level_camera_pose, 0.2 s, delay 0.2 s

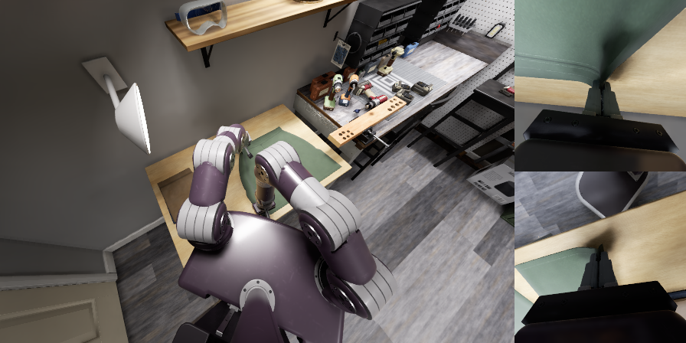R 30 844 246, 0 100 0, -90 0 -44, 6. L -112 868 671, -20 88 43, -90 0 -43, 7. Base. Head 20 60. Camera 1704, 0 87 49, 100 0 0
R508711312500600500410500456006 L472717418480588543410500457007 B500500500 E500500

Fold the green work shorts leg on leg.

R511699314500600500411500455006 L473713418480588543410500457007
